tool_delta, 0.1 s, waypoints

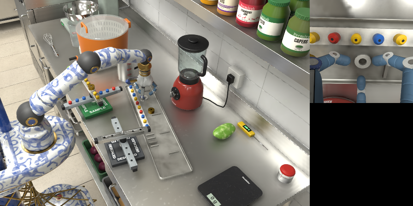R -34 1085 1316, 0 100 0, 20 0 98, 46, tips 0 -31 133, 27 15 132, -27 15 133. Base. Camera 1107, 1 65 76, 100 -2 0

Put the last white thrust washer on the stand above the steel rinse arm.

R500500501500500501501t500500501i500500500m500500500 B500500500
